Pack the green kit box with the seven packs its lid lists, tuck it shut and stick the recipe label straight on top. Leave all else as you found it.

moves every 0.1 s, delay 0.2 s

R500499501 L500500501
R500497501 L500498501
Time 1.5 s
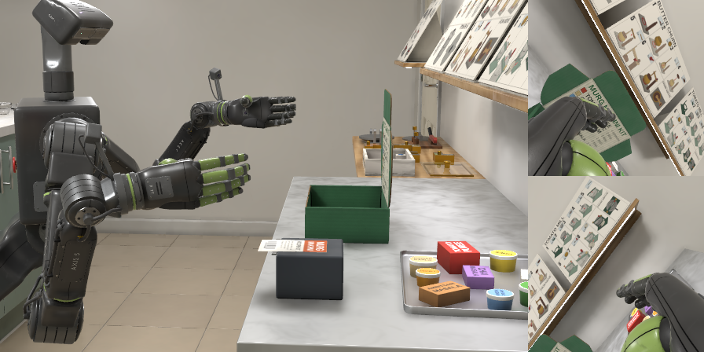C510 R477547568559490580579489440096t515488623i521606624m504606625r487607622l472604602e405617581 L500531709528482406404496472096t515512623i521394624m504394625r487393622l472396602e419596774

R500493501e500494500 L500493501e500494500
R500487501e500487501 L500487501e500487500
R500482501e500482501 L500481501e499482500
R500477501e500479499 L500478501e501479500
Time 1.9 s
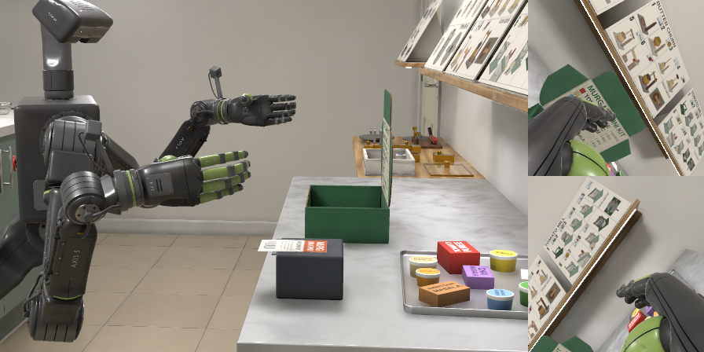C510 R477545568559490580579490440096t515488623i521606624m504606625r487607622l472604602e405616581 L500529709528482406404496472096t515512623i521394624m504394625r487393622l472396602e419595774

R500472501e501476495 L500473501e503476500
R500475501e500477497 L500475501e502477500
R500477501e500479499 L500477501e501478500
R499479501e500480501 L500481501e499480500
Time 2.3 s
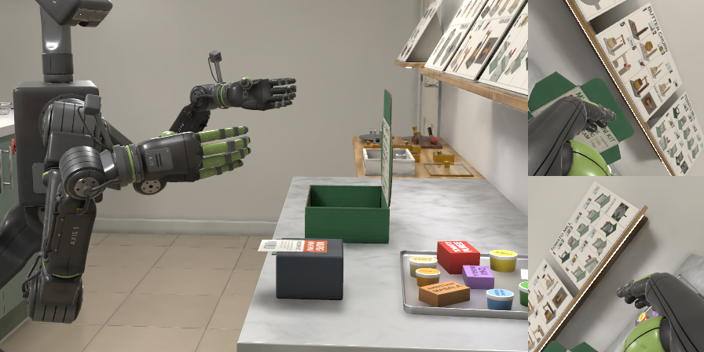C510 R477534568559490580579489440096t515488623i521606624m504606625r487607622l472604602e406607580 L501518709528482406404497472096t515512623i521394624m504394625r487393622l472396602e420586774

R499479501e500480501 L499480501e499480500
R500479501e500480501 L499479501e499480500
R500478501e500479500 L499478501e500479500
R500478501e500479500 L500479501e500479500
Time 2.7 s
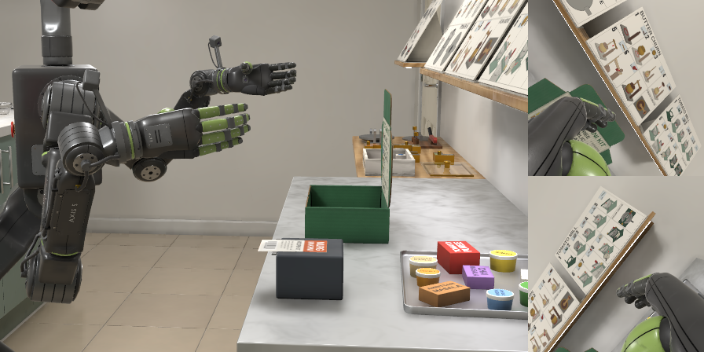C510 R477527568559490580579490440096t515488623i521606624m504606625r487607622l472604602e405598580 L501511709528482406404496472096t515512623i521394624m504394625r487393622l472396602e420577774

R499478501e500479500 L500479501e500479500
R499478501e500479500 L500478501e500479500
R499478501e500479500 L499478501e500479500
R500479501e500479500 L499479501e499480500
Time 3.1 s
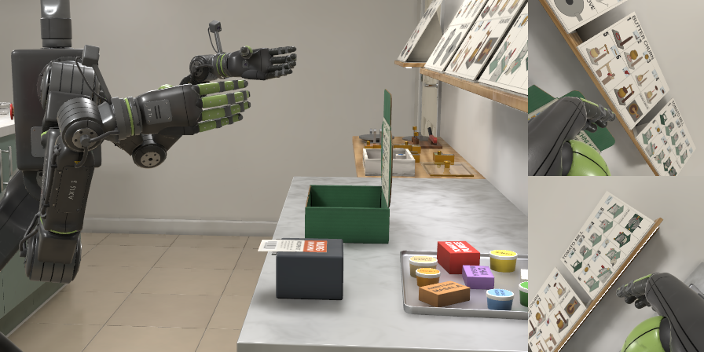C510 R477518568559490580579490440096t515488623i521606624m504606625r487607622l472604602e405589580 L501501709528482406404496472096t515512623i521394624m504394625r487393622l472396602e420567774

R500479501e500479500 L499479501e499480500
R499479501e500480501 L499480501e499480500
R499482501e500481503 L499483501e497482500
R499488501e499485505 L500489501e496486500
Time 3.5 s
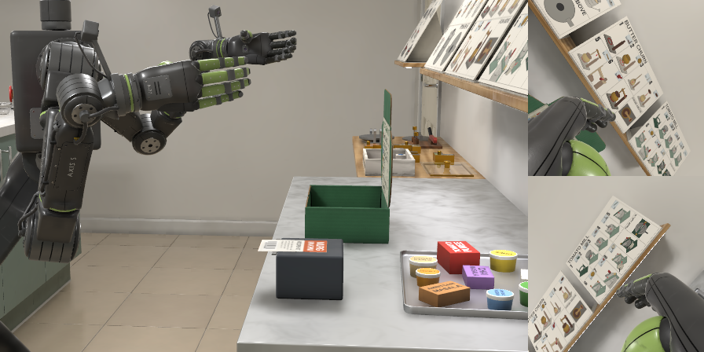C510 R477507568559490580579490440096t515488623i521606624m504606625r487607622l472604602e405580580 L501491709528482406404496472096t515512623i521394624m504394625r487393622l472396602e420558774

R499494501e499493504 L499494501
L499498501
hold
R499498500
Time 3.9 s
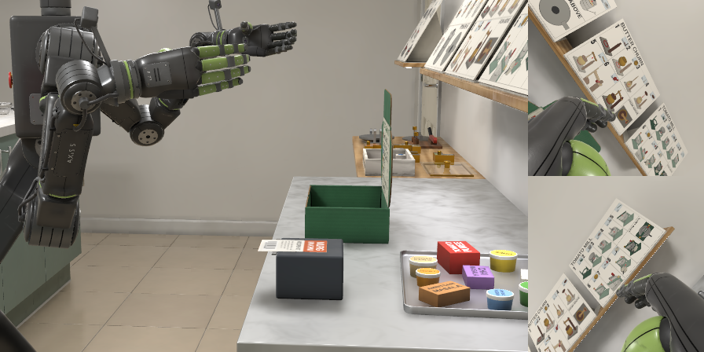C510 R477504568559490580579490440096t515488623i521606624m504606625r487607622l472604602e405574582 L501487709528482406404496472096t515512623i521394624m504394625r487393622l472396602e419552774

hold
hold
B506500501
B518500502
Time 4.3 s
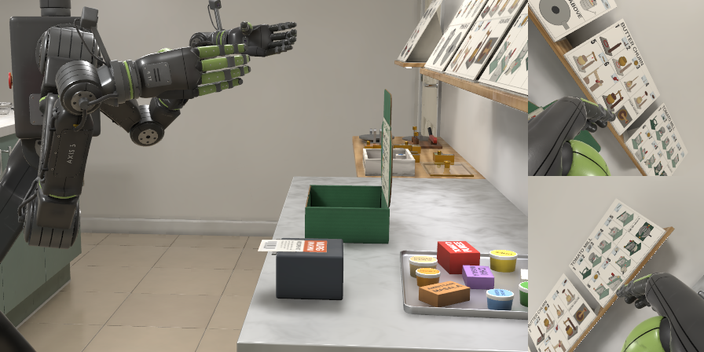C510 R477504568559490580579490440096t515488623i521606624m504606625r487607622l472604602e405574581 L501487709528482406404496472096t515512623i521394624m504394625r487393622l472396602e419552774

B531500504
B542500506
B550499507
B554499508
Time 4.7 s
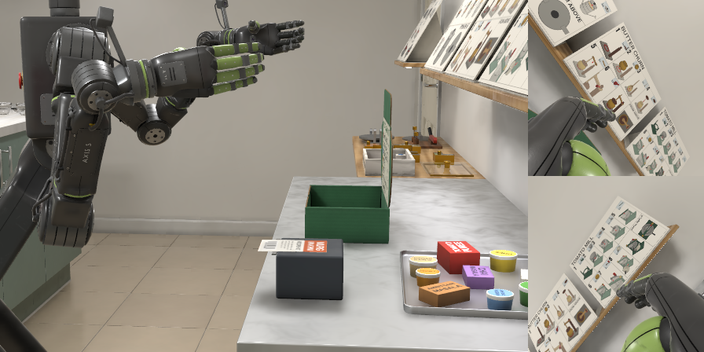C510 R486503571558490580580489441096t515488623i521606624m504606625r487607622l472604602e413574583 L508487712529482406404497471096t515512623i521394624m504394625r487393622l472396602e425552776

B554500508
B551500507
B545500506
B535500505
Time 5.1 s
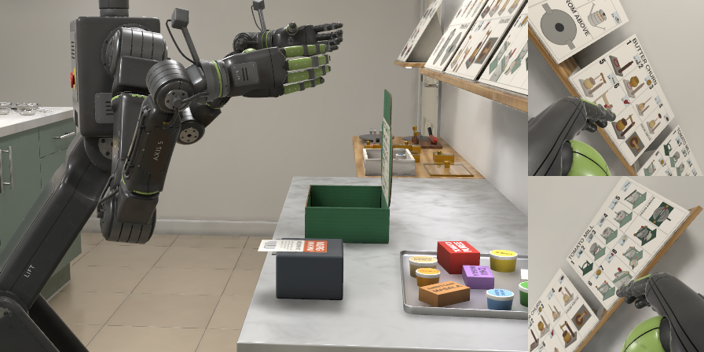C510 R512504579557490582581490443096t515488623i521606624m504606625r487607622l472604602e437574589 L531488721531482407405496469096t515512623i521394624m504394625r487393622l472396602e445552783

B523500503
B511499501
hold
hold
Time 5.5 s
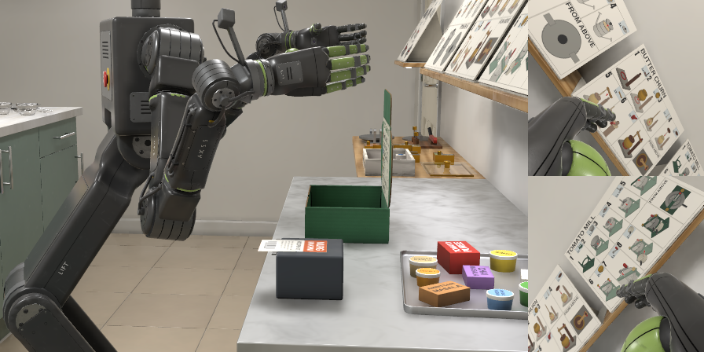C510 R527504585555490583582490444096t515488623i521606624m504606625r487607622l472604602e453574594 L544488727533482407405496468096t515512623i521394624m504394625r487393622l472396602e458552787

hold
hold
hold
hold
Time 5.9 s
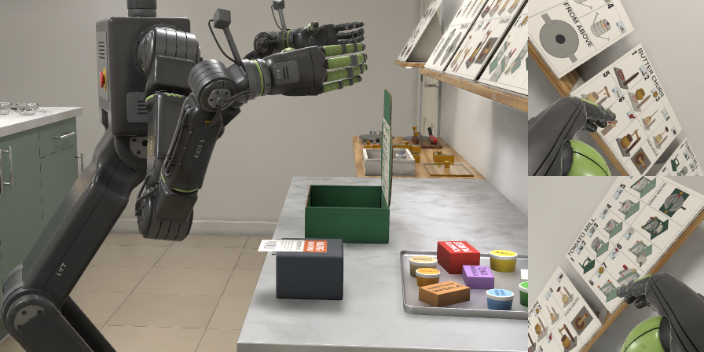C510 R525503583556490583582489444096t515488623i521606624m504606625r487607622l472604602e453574594 L542487726533482407405497468096t515512623i521394624m504394625r487393622l472396602e459552787

hold
hold
hold
Ri499500500m500495500r500499500
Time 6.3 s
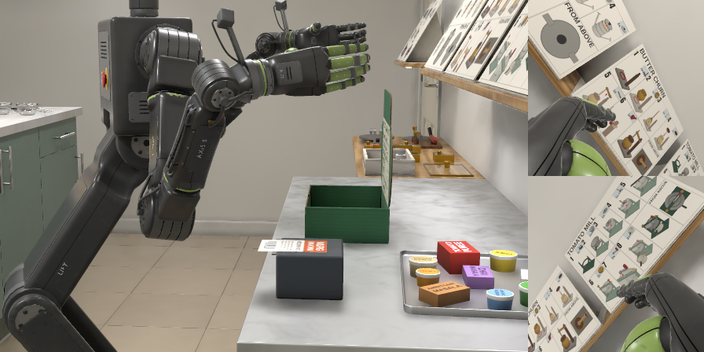C510 R526503584556490583582490444096t515488623i521606624m504606625r487607622l472604602e454574594 L544487726533482407405496468096t515512623i521394624m504394625r487393622l472396602e459552787

Ri497500500m500471496r500482501l500495503
Ri495500500m501446477r501452490l503467506
Ri495500500m502446460r502437461l507440489
Rm502467455r502454449l507441460
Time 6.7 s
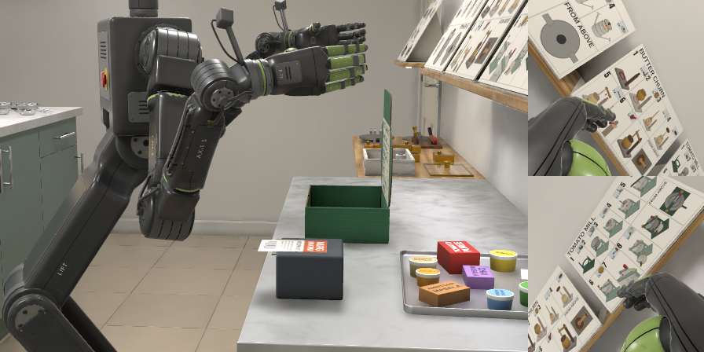C510 R526503584556490583582490444094t515488623i519606624m504589624r487596623l472602604e454574594 L543487726533482407405496468096t515512623i521394624m504394625r487393622l472396602e459552787

Rm501489470r502480458l502468454
Rm500499488r501497482l501494468
Rm500499496l501501491
Rr500501495l501501496
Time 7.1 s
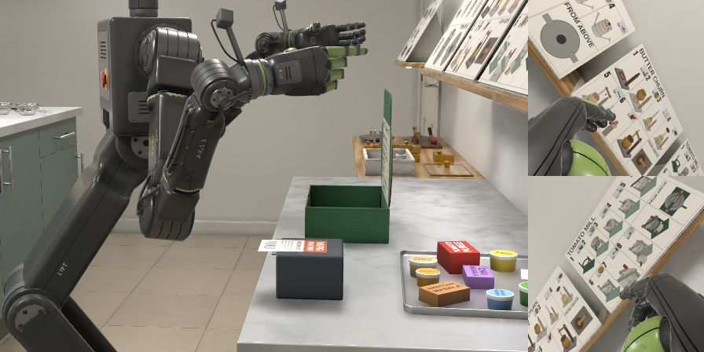C510 R526503584556490583582490444072t515488623i515605624m506544578r490540575l478537572e454574594 L543487726533482407405496468096t515512623i521394624m504394625r487393622l472396602e459552787

Rr500501496
Rr500500498l500500498
Rr500500499l500500499
hold
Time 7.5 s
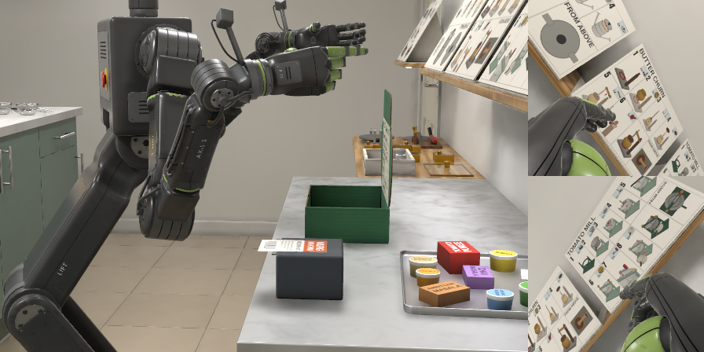C510 R526503584556490583582490444072t515488623i515605624m506543575r490540567l479539561e454574594 L543487726533482407405496468096t515512623i521394624m504394625r487393622l472396602e459552787

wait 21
R501498500498499499500t500510502i500484502 L501499504496501501500t500490501i500510501m500511500r500511500l500508504
R502498498495498498500t500512502i500483502 L503498507492503503500t500489501i500512501m500512500r500512500l500509505
R504498497492497497500t500512501i500485501 L506497513484506505500t500487501i500514501m500512500r500512500
R507498495490496495500t500510500i500496500 L509496518476508508500t500488500i500511500m500512500r500512500l501507503
R509497494487495494500t500509500i500496500 L512496522470509510500t500494501i500502500m500502500r500506500l501506502
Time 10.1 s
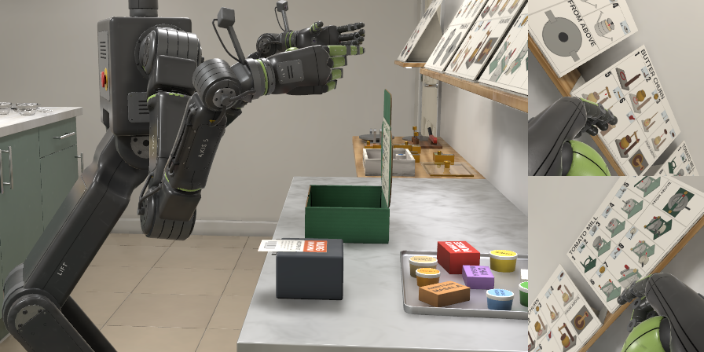C510 R527503583554492584583487445058t515495625i515593626m506543574r490540566l479539560e455573593 L544487727531478408405492470087t515504624i521403626m504402625r488402622l472402605e459553787

R510497493485495494500t500502500i500494500 L513495523468510510500t501482500i500508500m500505500r500506500l501507502
R510498492484495493500t500514500i501481499m500500497r500500498l500500498 L512496522467510509500t500496500i500501500m500501500r500503500
R510499492484494493500t500502500i500499500m500501500r499500500l500499500 L511496522466510509500t500484499i500509500m500506500
R510500493485494493500i500504500r500500501 L511496521466510508500t499505500i500500499m500503500
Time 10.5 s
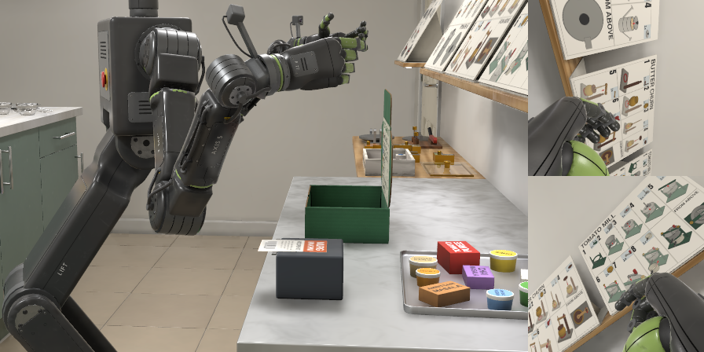C510 R530503581548504588585471455044t515506625i515586626m506543574r490540566l479539560e460569587 L549484736524445420405471491067t515493625i521411626m504410625r488412622l473410609e459557783

R510500493485494493500t500496499m500500502r500500501l500500501 L510496520466510508500t500505500
R509501493484494493500 L509496519465510508500i500497500e508511473
R509502494484495494500 L508496519465510507500e507510474
R509502493485495494500 L507496518466511506500e504505485
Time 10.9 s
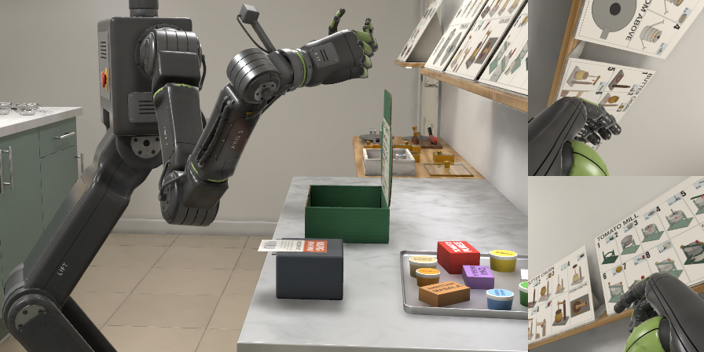C510 R535504577541520589584453472040t515509625i515584626m506544574r490540566l478539560e466563581 L555481746523415452411462524057t515488625i521416625m504414625r488414622l473412609e462562773

R509503494484494493500 L506496517466511505500e502502494
R509504494484494493500 L506498517466511505500e502502493
R510505494484495493500 L505499516466512505500e504503487
R510505493484495493500 L504498515466513504500e505503484
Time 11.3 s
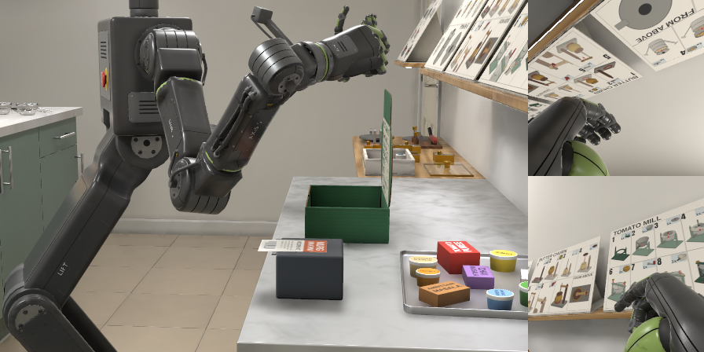C510 R539506574536535586581442489041t515508624i515585626m506544575r490540566l478539560e471557575 L558480755528404491420472552062t515491625i521415626m504414625r488414622l473412609e464564766

R509506493484494493500 L503498515466513503500e506503484
R509507494485494493500 L502499515467513502500e505502486
R509507495485494493500 L501500515467513502500e504501489
R509508495484494493500 L500501515466513502500
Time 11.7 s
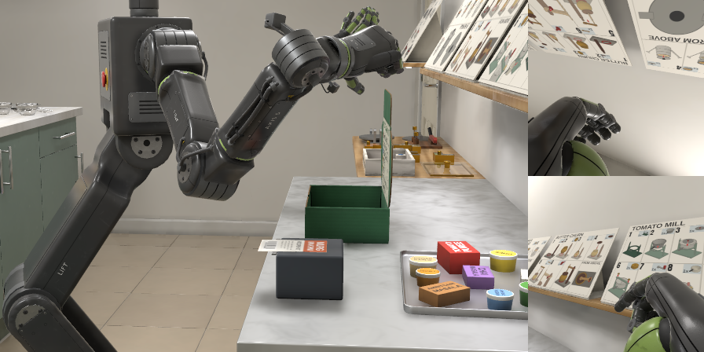C510 R544511570533554577574434514041t515508624i515585626m506544575r490540566l478539560e475549570 L562480764538415537435504576062t515491625i521415626m504414625r488414622l473412609e465566760

R508509494484495493500 L499502515466514502500
R508510494484495493500 L499503514467514501500
R509511495484494494500 L498504514467514501500
R509512495484494494500 L496506515467514502500
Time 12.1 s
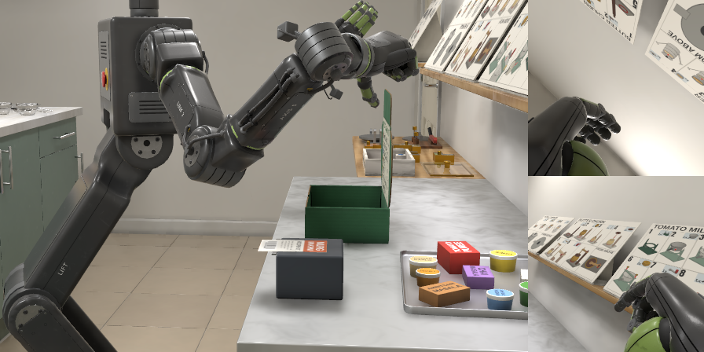C510 R548515567532566568566433534041t515508624i515585626m506544575r490540566l478539560e478543567 L563482770550439562449537577062t515491625i521415626m504414625r488414622l473412609e467566757

R509513494484495493500 L495507515467514502500e499499504
R509513494484495493500 L494509515466513502500e499500503
R508514495485494493500 L493511516466513503500
R508515495485494493500 L492514515467513504500e496499512
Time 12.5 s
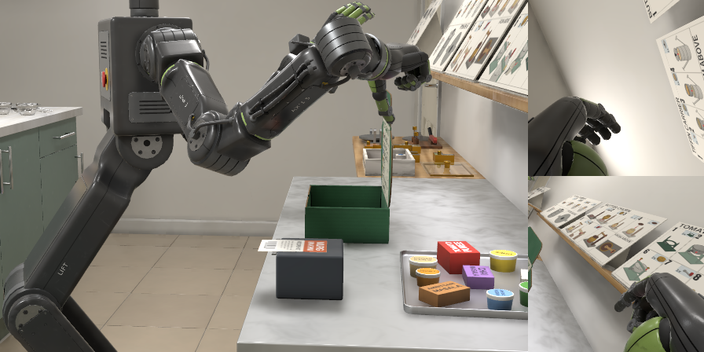C510 R553522563534578552554439557041t515508624i515585626m506544575r490540566l478539560e480537565 L563486777568480570464574556062t515491625i521415626m504414625r488414622l473412609e467566757

R509516495484494493500 L491516515467512505500e491497523
R509517495484494493500 L489520516466511506500e489497524
R508518495484495493500 L488522516466510507500e491499515
R508519494484495493500 L487526515466509508500
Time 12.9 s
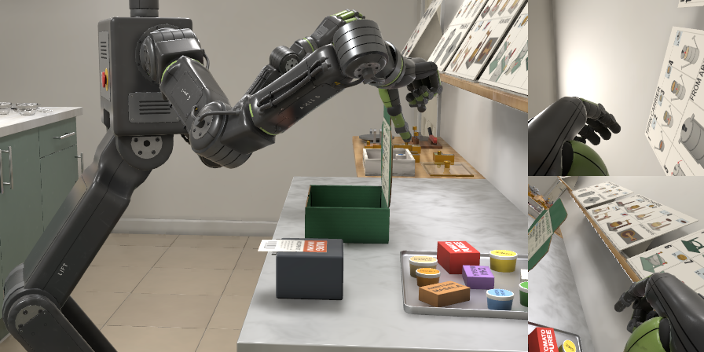C510 R558529560538585536542449575041t515508624i515585626m506544575r490540566l478539560e481534564 L561494783581518556466592520062t515491625i521415626m504414625r488414622l473412609e464565763

R508519494484494493500 L485528513466508509500
R509520495485494493500 L484532512466506511500
R509521495484494493500 L483534512466504512500
R508522495484494493500 L483536511466501513500e495502502
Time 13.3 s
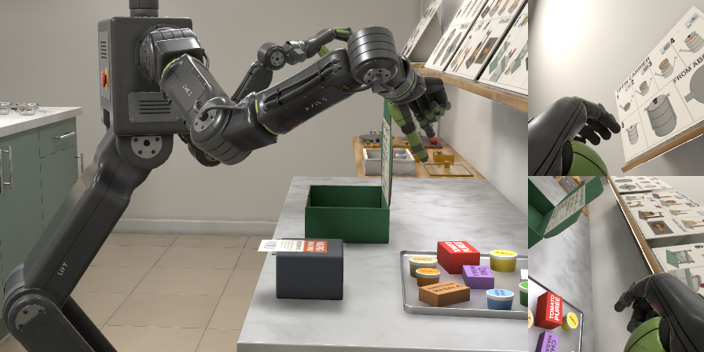C510 R562538557545587519531465589041t515508624i515585626m506544575r490540566l478539560e481533563 L556507788583549526455587478062t515491625i521415626m504414625r488414622l473412609e460566767

R508522495485494493500 L482537510466499514500e493501507
R507521495486495494500 L481538510467496514500e496501502
R505518496488496495500 L481538510468493515500
R504513497491497496500 L483536508471492515500
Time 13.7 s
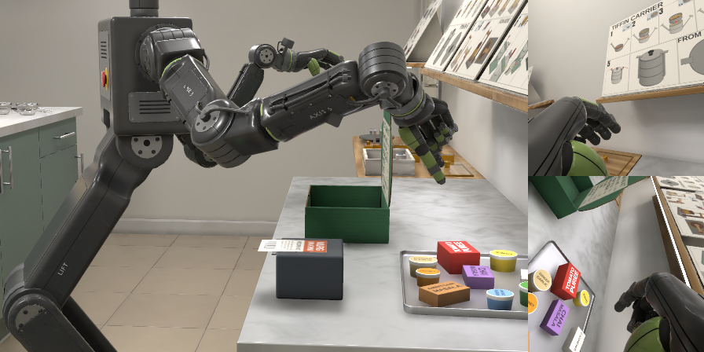C510 R567548554553585503519485597041t515508624i515585626m506544575r490540566l478539560e481534564 L549524791572569491440555442062t515491625i521415626m504414625r488414622l473412609e458567768

R502509498494498497500 L485532506474492514500e496500505
R501505499496499498500 L489522504482494510500e493499510
R500502500497499499500 L492512504490496506500
L496505502
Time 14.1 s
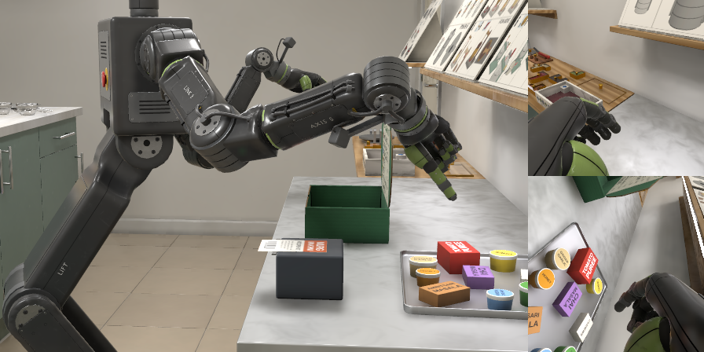C510 R570555551558582494514498599041t515508624i515585626m506544575r490540566l478539560e481536565 L542540793559573466440511421062t515491625i521415626m504414625r488414622l473412609e457568767

R499499500 L499501501499500501500
R499499501 L499499500
hold
R499499502t500499500i500502500
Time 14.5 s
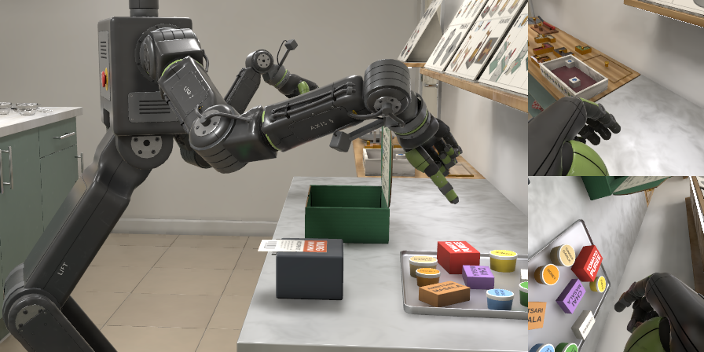C510 R570556551558581492513500599041t515508624i515585626m506544575r490540566l478539560e481536565 L540544794556573461443500418062t515491625i521415626m504414625r488414622l473412609e456568769

R502501506
R507505512500500499500
R515511521
R521517530500499498500
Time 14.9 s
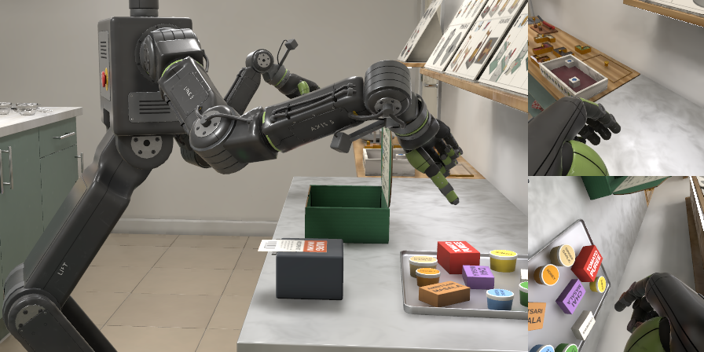C510 R571557552558581492513500599043t515507624i515586626m506544575r490540566l478539560e481537565 L540544794556573461442500418062t515491625i521415626m504414625r488414622l473412609e456568769

R527521537
R530524542500499498500
R531524544500499497500
R531525545500499497500
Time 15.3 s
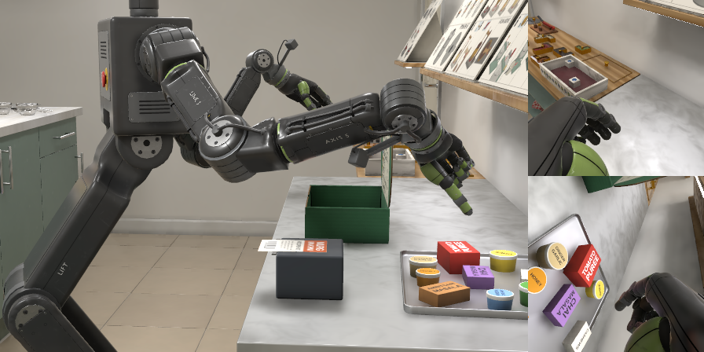C510 R580564564560580493512500599043t515507624i515586626m506544575r490540566l478539560e485541569 L540544794556573461442500418062t515491625i521415626m504414625r488414622l473412609e456568769

R531525545500499497500
R531524543
R527521538500499498500
R522517531
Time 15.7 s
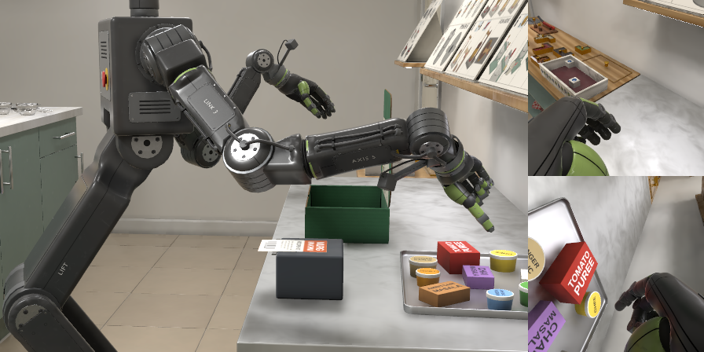C510 R595576583562578493511500599043t515507624i515586626m506544575r490540566l478539560e494547579 L540544794556573461443500418062t515491625i521415626m504414625r488414622l473412609e456568769

R514511521
R507505512500500499500
R502501505
hold
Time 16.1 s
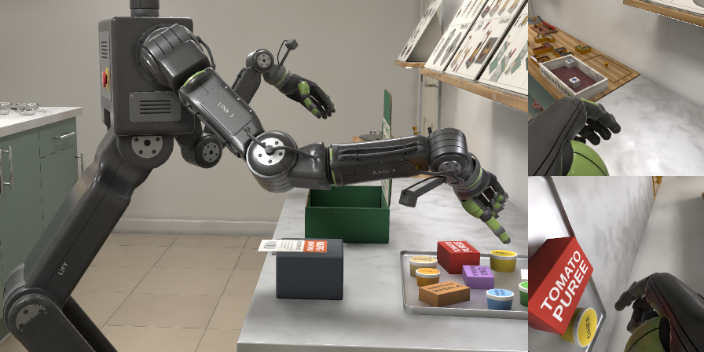C510 R605583596563577494510500600043t515507624i515586626m506544575r490540566l478539560e503549589 L540544794556573461442500418062t515491625i521415626m504414625r488414622l473412609e456568769

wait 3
R498498501
hold
R498497501
hold
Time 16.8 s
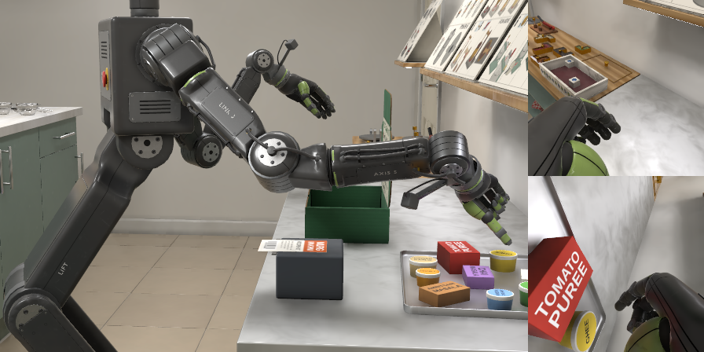C510 R606585598564577494510500600043t515507624i515586626m506544575r490540566l478539560e503550590 L540544794556573461442500418062t515491625i521415626m504414625r488414622l473412609e456568769

hold
hold
R501507500
R502516500
R501521501
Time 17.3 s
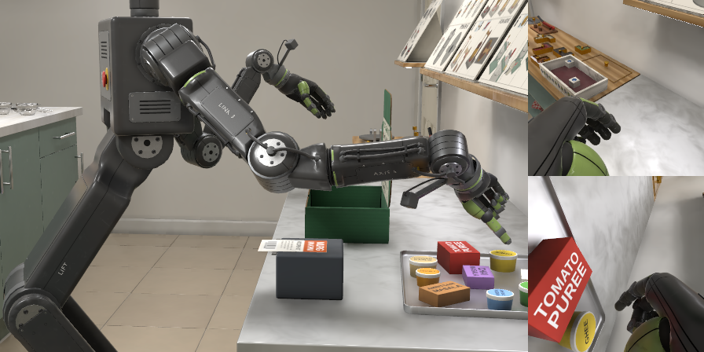C510 R606584598564577494510500600043t515507624i515586626m506544575r490540566l478539560e503550590 L540544794556573461442500418062t515491625i521415626m504414625r488414622l473412609e456568769

R500521500
R499517500
R499511501t500507500i500495500
R499505500t500513500i500489500
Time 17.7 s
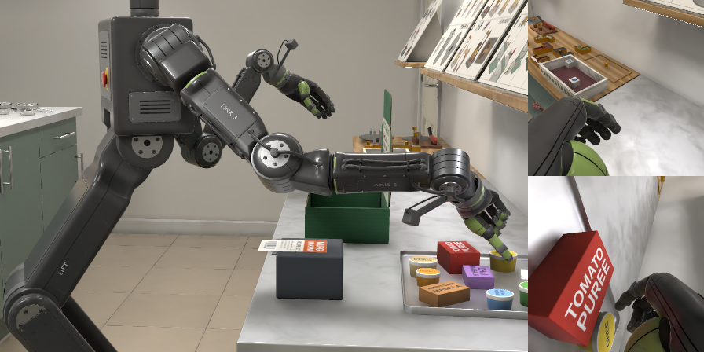C510 R607593597564577494510500600043t515507624i515586626m506544575r490540566l478539560e504550593 L540544794556573461442500418062t515491625i521415626m504414625r488414622l473412609e456568769

R499501500i500489500
Rt500510500i500489500
R499499501t500508500i500493500
Rt500500499i500496499m500500499
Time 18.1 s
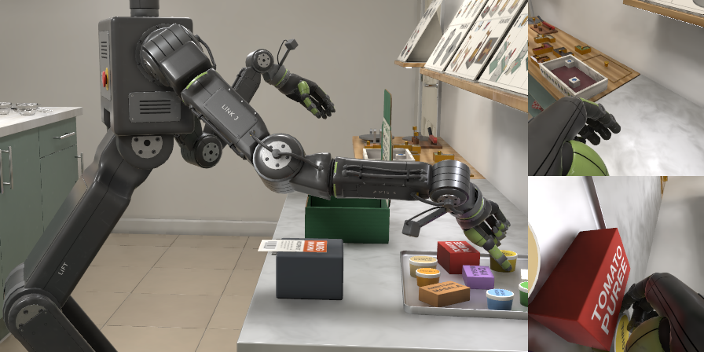C510 R607597597564577494510500600029t515517624i515578626m506544575r490540566l478539560e505551594 L540544794556573461442500418062t515491625i521415626m504414625r488414622l473412609e456568769

Rt501505499i501491498m500500497r500500498l501500498
R498497501t501511498i501486497r500500497
R498491501t501513498m500500497l501501497
R499482500t501516498i501486498m500500497r500500497
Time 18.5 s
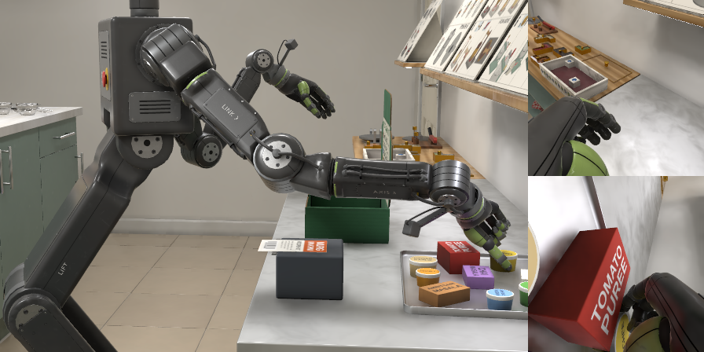C510 R607597597564577494510500600027t515517624i515575625m506543574r490540566l478539559e505551594 L540544794556573461442500418062t515491625i521415626m504414625r488414622l473412609e456568769

R498470500m500500497r500500497l501500498
R495460502m500500497l500500498
R487462506i502485497m500500497r500500497l500500498
R477471510500501500500
